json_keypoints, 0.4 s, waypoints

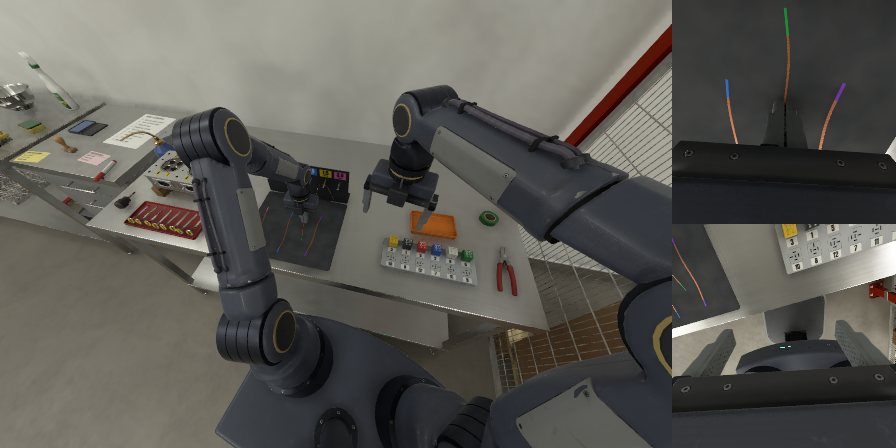R 374 49 1160, 0 0 -100, 0 -100 0, 110. L 463 359 874, 0 0 -100, 22 -98 0, 1. Camera 40 32 1546, 54 25 -80, 42 -91 0
{"right": {"points": [374.2, 49.5, 1279.6, 374.0, 114.3, 1159.5, 374.0, -15.7, 1159.7]}, "left": {"points": [463.1, 358.9, 994.0, 465.2, 348.7, 874.0, 460.6, 368.7, 874.0]}}

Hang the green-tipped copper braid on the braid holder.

{"right": {"points": [374.1, 49.3, 1279.6, 374.0, 114.2, 1159.5, 374.0, -15.8, 1159.6]}, "left": {"points": [463.5, 375.2, 1081.9, 469.9, 365.2, 961.9, 457.9, 385.0, 961.9]}}
